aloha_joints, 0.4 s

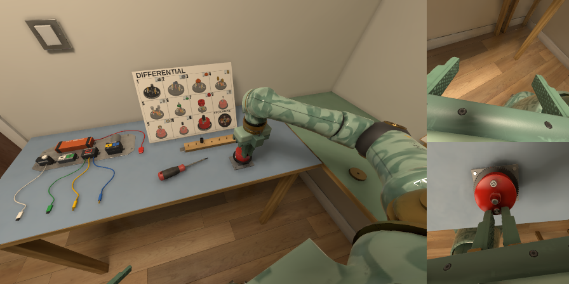R joints 57 60 -52 113 113 -120 -90, 448 -317 881, 1 1 -100, -8 -100 -1, 13. L joints -16 44 -31 113 81 -19 126, 290 134 698, 45 -73 -52, -82 -57 9, 110. Torso joints 285. Base. Camera 160 -37 1323, 63 -32 -71, -45 -89 0
[-0.284, 0.774, -0.546, 1.976, 1.420, -0.333, 2.208, 1.00, 1.002, 1.048, -0.899, 1.968, 1.966, -2.090, -1.575, 0.12, 0.285, 0.000, 0.000, 0.000]

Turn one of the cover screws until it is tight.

[-0.284, 0.775, -0.547, 1.976, 1.422, -0.332, 2.206, 1.00, 0.961, 1.037, -0.843, 1.961, 1.970, -2.121, -2.123, 0.06, 0.285, 0.000, 0.000, 0.000]
